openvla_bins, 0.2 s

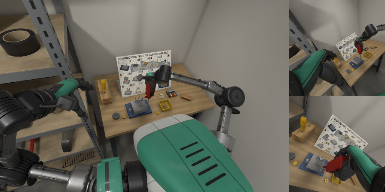R 26 -48 804, -11 63 77, -23 -77 60, 35, tips 4 21 123, 21 68 125, 5 73 126, -12 75 122, -27 68 109. L -190 19 465, 23 43 87, 1 89 -45, 90, tips 15 6 125, 21 -99 125, 4 -100 125, -12 -100 122, -28 -99 105. Base. Camera 850, 11 -62 -77

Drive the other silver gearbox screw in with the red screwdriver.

126 130 129 130 128 128 54 128 128 128 128 128 128 128 128 128 128 128 128 128 128 128 128 128 128 128 128 128 240 128 128 128 128 128 128 128 128 128 128 128 128 128 128 128 128 128 128
